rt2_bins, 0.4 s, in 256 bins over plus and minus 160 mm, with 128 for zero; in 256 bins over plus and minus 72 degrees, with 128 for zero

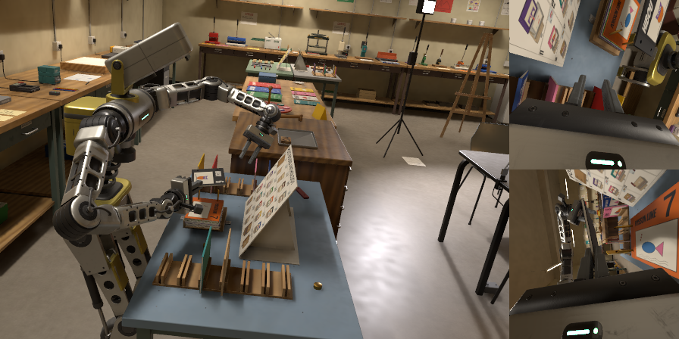R 311 -50 171, 38 92 3, 11 -2 -99, 4. L 450 229 187, -39 -41 -82, -88 -11 47, 30. Base. Camera 512 -1387 742, -1 94 -35, 99 5 10

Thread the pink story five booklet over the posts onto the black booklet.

0 121 108 102 129 139 113 254 154 178 106 151 89 111 184 128 128 128
